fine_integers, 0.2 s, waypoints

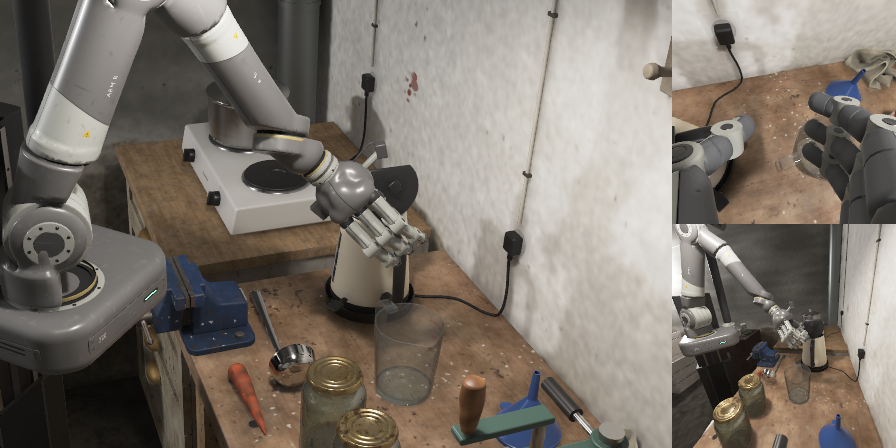R 456 419 264, 67 34 -66, 47 -88 3, 52, tips 0 -43 176, 30 33 179, 0 32 178, -30 33 178. Camera 904 -960 1102, -33 80 -49, 91 40 5
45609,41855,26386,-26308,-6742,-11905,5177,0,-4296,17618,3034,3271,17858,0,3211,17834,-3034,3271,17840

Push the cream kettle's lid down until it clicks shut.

45498,42611,27652,-25300,-8690,-11049,4465,0,-4096,17518,3034,2970,17757,0,2911,17734,-3034,2971,17740
